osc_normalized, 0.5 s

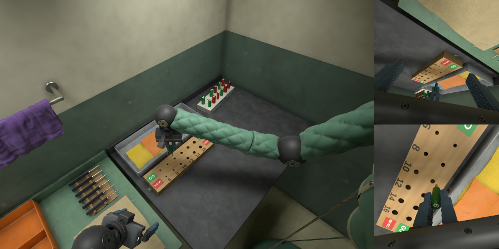R 749 107 116, 0 0 -100, 71 70 0, 14. L 568 395 186, 23 -53 -82, 92 40 0, 110. Base. Camera 291 411 854, 51 -45 -73, -70 -71 -4

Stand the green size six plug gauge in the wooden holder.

[-0.055, 0.497, -0.098, 0.000, 0.000, 0.000, 0.83, 0.000, 0.003, 0.000, 0.000, 0.000, 0.000, -1.00, 0.000, 0.000, 0.000]
